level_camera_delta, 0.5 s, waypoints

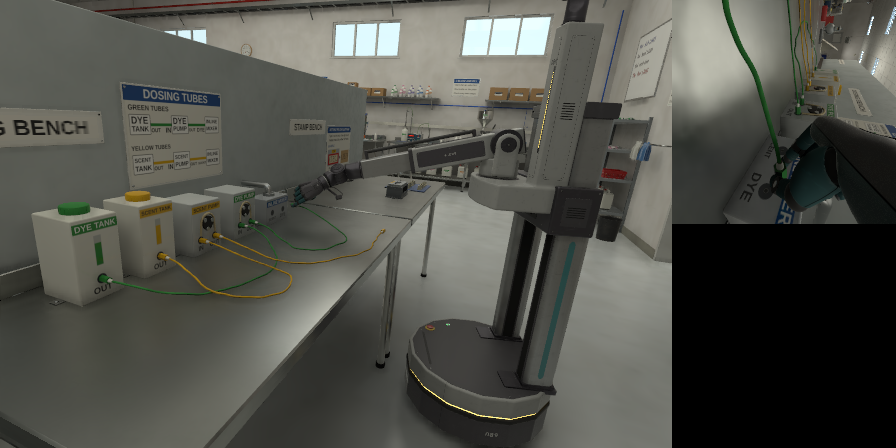R -153 365 1554, -73 62 30, -38 -1 -93, 0, tips 16 38 122, 16 62 122, 7 32 69, -8 29 63, -17 31 56. Base. Camera 443, 2 27 96, 100 -6 0

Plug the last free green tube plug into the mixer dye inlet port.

R473524515501499499500t502513495i502487497m500500500r500500498l501500501 B500500500
